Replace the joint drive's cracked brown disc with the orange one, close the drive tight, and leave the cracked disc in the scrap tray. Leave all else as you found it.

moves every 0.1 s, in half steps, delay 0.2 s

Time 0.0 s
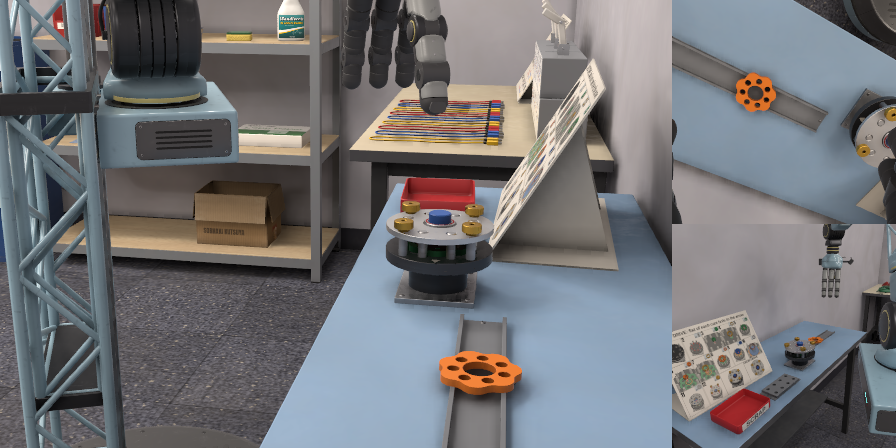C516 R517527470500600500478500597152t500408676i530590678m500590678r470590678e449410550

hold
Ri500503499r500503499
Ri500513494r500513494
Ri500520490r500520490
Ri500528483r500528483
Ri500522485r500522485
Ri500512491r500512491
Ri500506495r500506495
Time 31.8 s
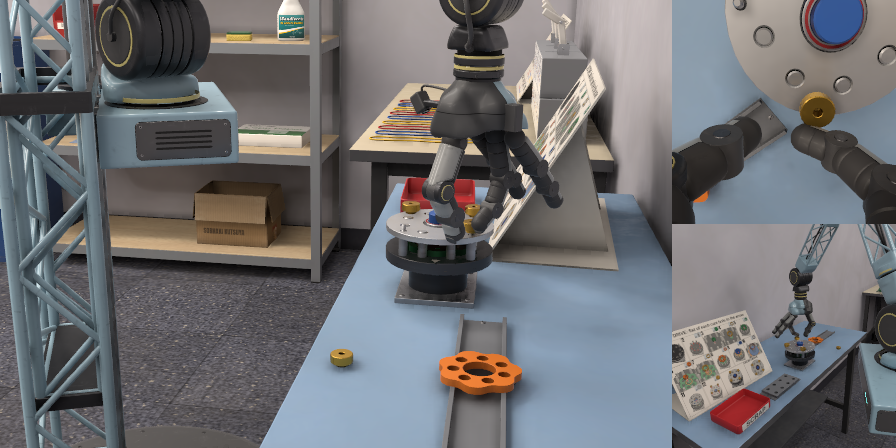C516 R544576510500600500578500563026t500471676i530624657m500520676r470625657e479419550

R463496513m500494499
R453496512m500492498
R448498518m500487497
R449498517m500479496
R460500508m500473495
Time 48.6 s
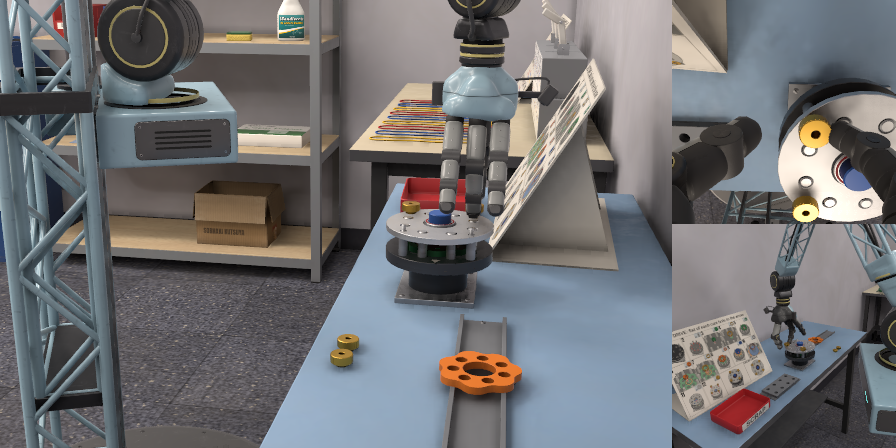C516 R551575545500600500479500402050t500471676i530624657m500545681r470624657e490415585

R502504511m500478495
R487502501m500495499
R471500494m500504501
R459500487m500507502
R450500484m500508502
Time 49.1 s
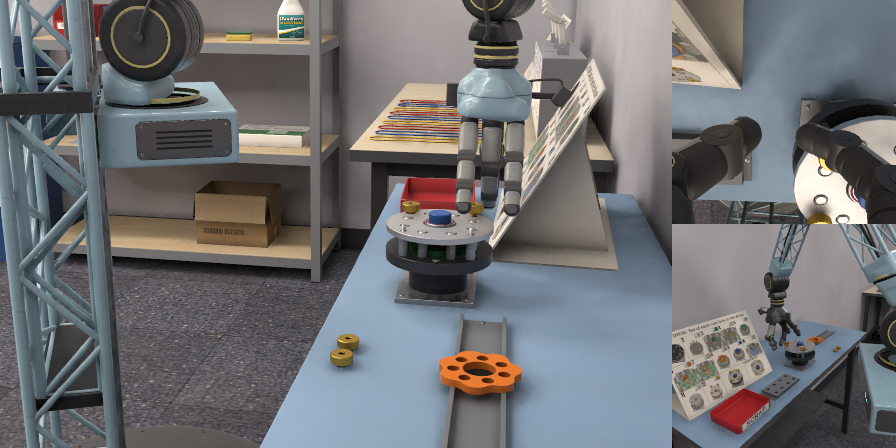C516 R554576548500600500480500402025t500471676i530624657m500520676r470624657e493417587

R446502481m500514504
R455506480m500520507
R472506482m500523508
R497504488m500521506
R514500496m500505501
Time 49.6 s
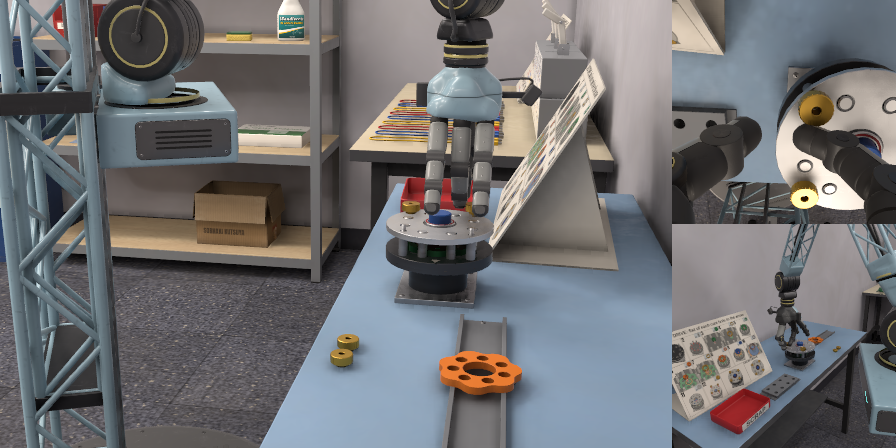C516 R544576545501600500480500402028t500471676i530624657m500523677r470624657e487414585

R530496507m500495498
R540496515m500492498
R545496520m500492498
R551496523m500486497
R543500521m500478496
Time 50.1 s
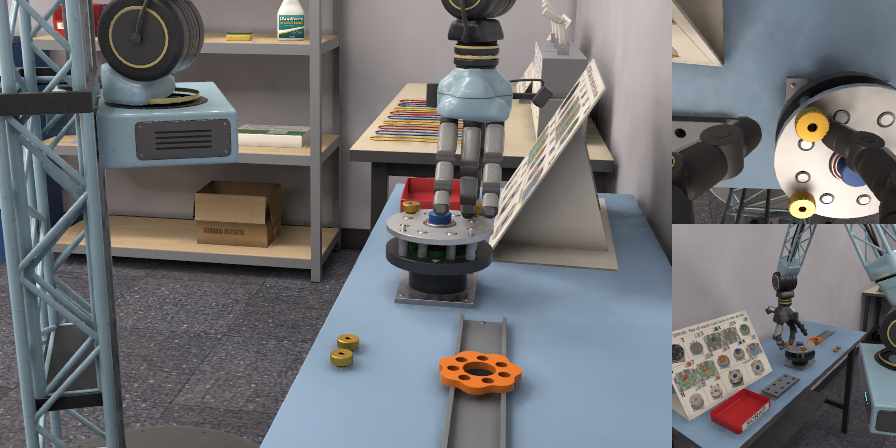C516 R549576545500600500479500402047t500471676i530624657m500541681r470624657e489415585

R528502516m500474495
R511504491m500481495
R503504466m500498500
R486504454m500506502
R473500460
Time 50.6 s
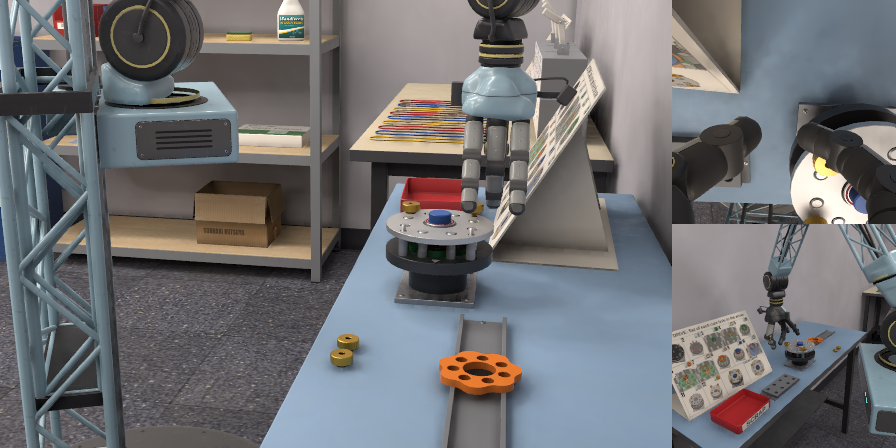C516 R557576546500600500480500402024t500471676i530624657m500519676r470624657e494417587

R461496475m500505501
R458498488
R470498497
R487500501
hold
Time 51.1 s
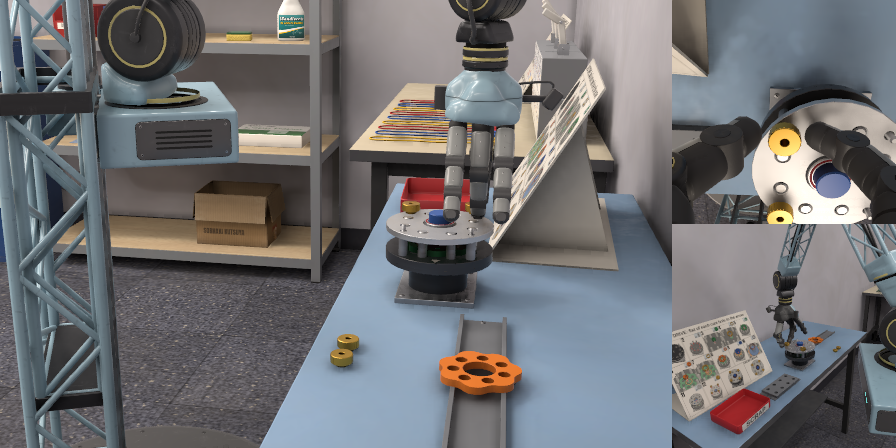C516 R549576539500600500480500402032t500471676i530624657m500526678r470624657e491416582

hold
hold
Rt500503500m500497500
Rt500507500m500493500
Rt500510500m500495500
Rt500505500m500495500
